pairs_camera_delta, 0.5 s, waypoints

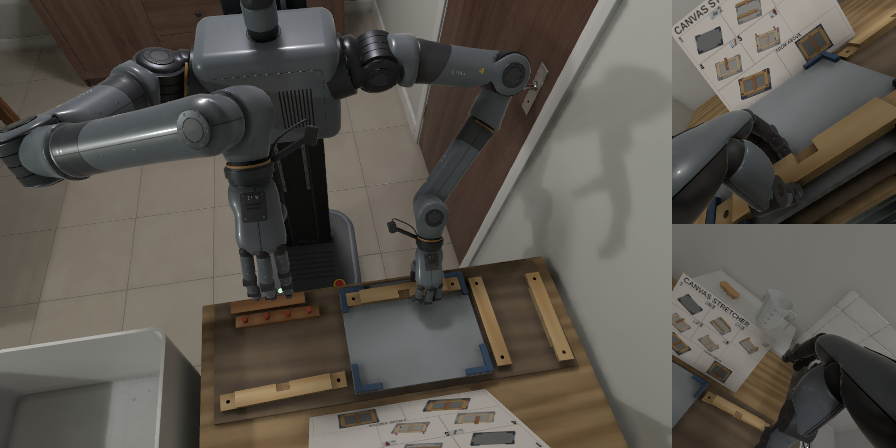R -89 50 646, 3 52 85, 10 85 -52, 96, tips 17 -13 122, 29 106 123, 6 107 125, -18 107 121. L 208 168 1085, -7 54 84, -14 -84 53, 30, tips 17 -22 123, 25 -68 125, 6 -69 124, -15 -69 121. Base. Camera 1065, -3 -52 -85

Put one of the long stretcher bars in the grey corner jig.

R: position x=+0 y=+0 z=+0 | L: position x=+0 y=-3 z=-5 rotation rx=+0.3 ry=+0.3 rz=-0.4 grip=+12 thumb thumb_x=+0 thumb_y=+8 thumb_z=+0 index index_x=+1 index_y=-7 index_z=+0 middle middle_x=+0 middle_y=-7 middle_z=+0 ring ring_x=-1 ring_y=-8 ring_z=+0 | base forward=+0 left=+0 turn_left=+0.0
